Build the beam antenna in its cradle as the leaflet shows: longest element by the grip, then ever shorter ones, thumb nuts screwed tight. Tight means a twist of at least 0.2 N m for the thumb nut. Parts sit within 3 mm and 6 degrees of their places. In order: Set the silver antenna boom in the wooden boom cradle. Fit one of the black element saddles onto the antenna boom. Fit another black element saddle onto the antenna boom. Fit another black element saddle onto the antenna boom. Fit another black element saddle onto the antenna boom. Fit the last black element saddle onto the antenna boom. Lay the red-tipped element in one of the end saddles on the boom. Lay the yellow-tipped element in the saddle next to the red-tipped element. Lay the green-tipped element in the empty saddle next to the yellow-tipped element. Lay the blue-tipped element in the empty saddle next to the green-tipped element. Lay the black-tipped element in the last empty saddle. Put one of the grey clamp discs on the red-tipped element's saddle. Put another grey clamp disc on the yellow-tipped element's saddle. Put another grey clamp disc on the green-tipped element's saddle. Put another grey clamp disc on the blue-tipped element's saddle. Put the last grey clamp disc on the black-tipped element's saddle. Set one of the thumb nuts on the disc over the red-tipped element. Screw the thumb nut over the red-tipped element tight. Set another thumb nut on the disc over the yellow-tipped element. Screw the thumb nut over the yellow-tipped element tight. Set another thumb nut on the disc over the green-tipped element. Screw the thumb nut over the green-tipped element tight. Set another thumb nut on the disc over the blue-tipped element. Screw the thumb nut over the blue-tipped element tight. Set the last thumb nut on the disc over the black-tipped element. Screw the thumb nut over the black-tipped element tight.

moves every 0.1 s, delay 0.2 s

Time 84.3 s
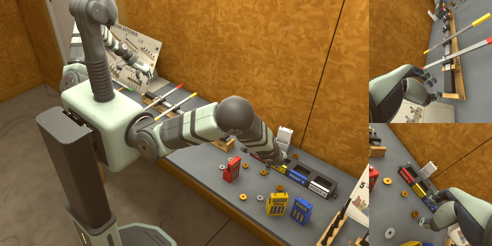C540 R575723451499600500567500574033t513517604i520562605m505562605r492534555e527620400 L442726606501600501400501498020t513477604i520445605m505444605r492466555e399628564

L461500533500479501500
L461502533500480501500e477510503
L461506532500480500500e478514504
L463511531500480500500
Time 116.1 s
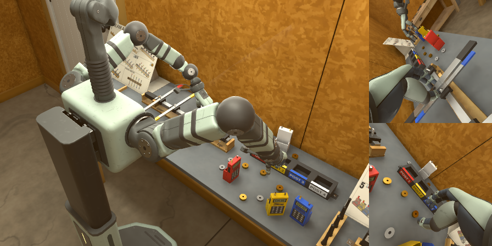C540 R575723450499600500567500574033t513517604i520562605m505562605r492534555e527620400 L523727530499600500430499571011t513473605i520449605m505451605r492464548e456636538

L532503475t500495498m500504498e515524489
L523501481t500496498i500501499m500503498r500500501e510520494
L511500491t500497499r500500502e506512495
L501499497m500502499
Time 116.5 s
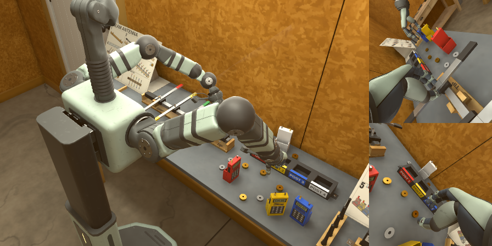C540 R575723450499600500567500574033t513517604i520562605m505562605r492534555e527620400 L540729517499600500429499571011t513473605i520449605m505451606r492465550e463646532

Lt500494499i499502500m500504499
Lt500490497i499503499m499505498r500500499
Lr500500498
Lt500493498i500503499
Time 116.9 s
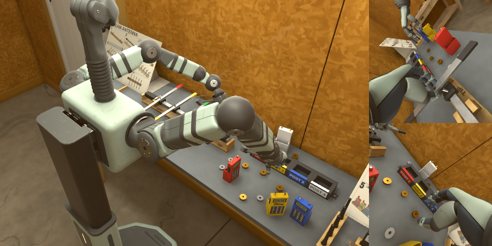C540 R575723450499600500567500574033t513517604i520562605m505562605r492534555e527620400 L541729516500600500429499571011t513473605i520449605m506450606r492465551e463647532

L498499501t500494499i500502500
Lm500504498
L497500501t500493498
Lt500494498
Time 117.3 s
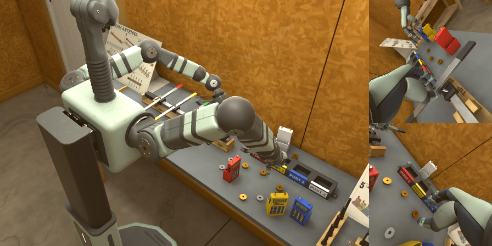C540 R575723450499600500567500574033t513517604i520562605m505562605r492534555e527620400 L541729516500600500429499571011t513473605i520449605m505451605r492465550e463647532

L498499500t500496499m500503499
Li500501499r500500501
L499499499500500501500t499497499m500502499r500500502
L498500499499501502500r500500503
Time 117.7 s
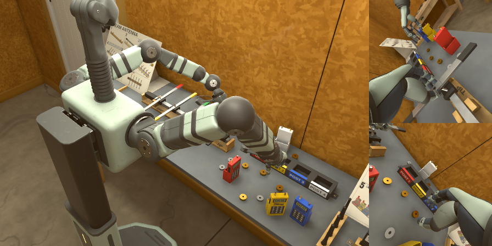C540 R575723450499600500567500574033t513517604i520562605m505562605r492534555e527620400 L541730516500600500429499571011t513473605i520449605m505451606r492465550e463647532

L497501498498502503500i500501500
L497500498498503503500t500494499i500502500m500504499
L498502498t501491497i499503499m500505498r500500499
L498506499499501501500t501491498r500500498
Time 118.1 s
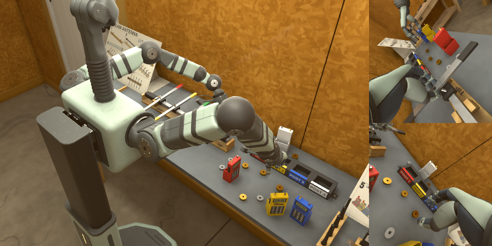C540 R575723450499600500567500574033t513517604i520562605m505562605r492534555e527620400 L541730516496600499431498572012t512474605i520449605m505450605r492465552e464649532

L498508500t501493498
L498507500r500500498
L499505500t500494498
L499506500i500502500
